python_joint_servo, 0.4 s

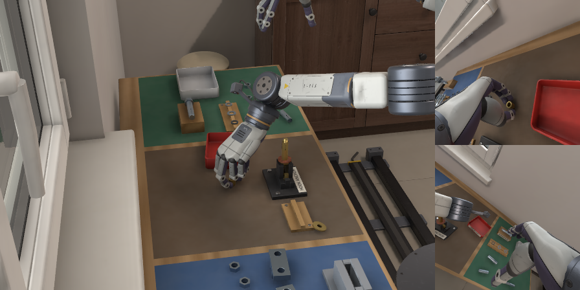R joints 105 38 -73 102 74 -97 61, 560 -132 292, 0 0 -100, 100 0 0, 96, tips 15 -12 123, 21 106 124, 4 106 125, -13 107 122, -28 104 102. L joints 95 8 -114 59 66 -70 94, 731 83 18, 3 0 -100, -84 -54 -2, 18, tips 15 -30 125, 23 -63 125, 6 -63 125, -10 -40 65, -22 -40 58. Torso joints 579. Camera 910 1275 867, -10 -84 -53, -99 14 -3
right.servo_j([1.841, 0.656, -1.275, 1.788, 1.294, -1.690, 1.073])
right.gripper.move(0.096)
right.move_thumb(0.015, -0.012, 0.123)
right.move_index(0.021, 0.106, 0.124)
right.move_middle(0.004, 0.106, 0.125)
right.move_ring(-0.013, 0.107, 0.122)
right.move_little(-0.028, 0.104, 0.102)
left.servo_j([1.659, 0.141, -1.992, 1.038, 1.160, -1.220, 1.643])
left.gripper.move(0.018)
left.move_thumb(0.015, -0.030, 0.125)
left.move_index(0.023, -0.063, 0.125)
left.move_middle(0.006, -0.063, 0.125)
left.move_ring(-0.010, -0.040, 0.065)
left.move_little(-0.022, -0.040, 0.058)
torso.move(0.579)

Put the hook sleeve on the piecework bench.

right.servo_j([1.842, 0.655, -1.275, 1.788, 1.295, -1.691, 1.073])
left.servo_j([1.790, 0.221, -1.954, 1.216, 1.216, -1.326, 1.656])
left.gripper.move(0.026)
left.move_thumb(0.015, -0.026, 0.125)
left.move_index(0.023, -0.067, 0.125)
left.move_middle(0.006, -0.067, 0.125)
left.move_ring(-0.010, -0.040, 0.066)
left.move_little(-0.021, -0.039, 0.060)
